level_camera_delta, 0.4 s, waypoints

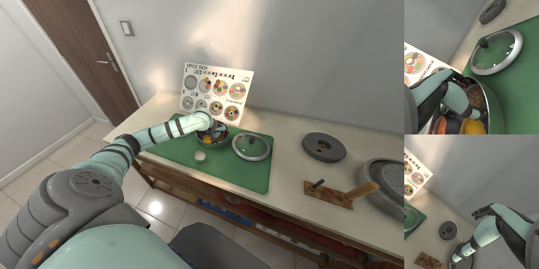R 368 32 247, 0 100 0, 53 0 85, 81, tips 13 -10 103, 18 89 104, 3 90 105. L 62 521 450, 0 100 0, -80 0 -60, 36, tips 12 -6 104, 13 -72 105, 6 -37 53. Base. Head 32 42. Camera 568, -4 73 68, 100 6 0

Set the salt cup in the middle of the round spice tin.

R500500500 L498468498500500500515t500510500i500489500m500500507 B500500500
